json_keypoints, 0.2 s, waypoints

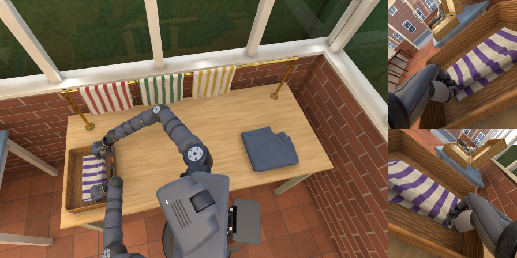R 653 -319 37, 10 9 -99, 94 33 13, 0, tips 15 37 124, 22 49 125, 5 49 126, -12 44 120, -28 50 110. L 580 -116 37, 13 -1 -99, -94 -31 -12, 0, tips 15 -38 125, 21 -52 126, 3 -49 125, -13 -48 122, -28 -50 110. Base. Camera 74 116 1273, 3 -50 -87, -99 -12 3
{"right": {"points": [640.6, -329.6, 155.8, 643.4, -322.5, 35.6, 662.2, -316.0, 38.1], "thumb": [14.9, 37.5, 123.9], "index": [21.5, 49.2, 125.3], "middle": [4.7, 48.7, 125.6], "ring": [-11.7, 43.9, 119.8], "little": [-27.7, 50.1, 109.6]}, "left": {"points": [564.7, -114.6, 155.9, 570.7, -118.9, 35.7, 589.6, -112.8, 38.1], "thumb": [14.8, -37.6, 124.6], "index": [21.1, -51.7, 126.1], "middle": [2.9, -49.1, 125.2], "ring": [-12.7, -47.6, 121.8], "little": [-27.5, -49.8, 109.5]}, "base": [0.0, 0.0, 0.000]}

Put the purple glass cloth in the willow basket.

{"right": {"points": [635.2, -332.7, 155.4, 633.0, -326.7, 34.5, 663.0, -316.3, 38.7], "thumb": [14.9, 27.5, 123.9], "index": [20.5, 64.2, 126.3], "middle": [3.7, 64.7, 125.6], "ring": [-13.7, 66.8, 121.8], "little": [-28.7, 68.0, 109.6]}, "left": {"points": [560.0, -116.0, 155.7, 560.1, -122.0, 34.8, 590.6, -112.1, 38.6], "thumb": [14.8, -27.6, 124.6], "index": [21.1, -64.6, 126.0], "middle": [3.9, -65.1, 125.2], "ring": [-12.7, -66.6, 121.8], "little": [-27.5, -69.8, 109.5]}}
